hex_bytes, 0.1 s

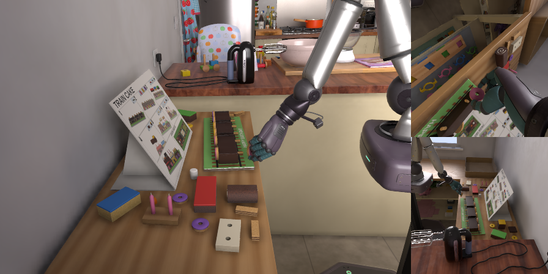R 129 430 860, -62 58 53, -25 49 -84, 20, tips 15 22 124, 15 71 125, 6 44 68, -10 41 61, -22 40 55. Base. Camera 494, -2 40 92, 100 4 0

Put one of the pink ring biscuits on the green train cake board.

8257D98237C378E7DCF0B800800800800800800800800800800800800800800800800800800
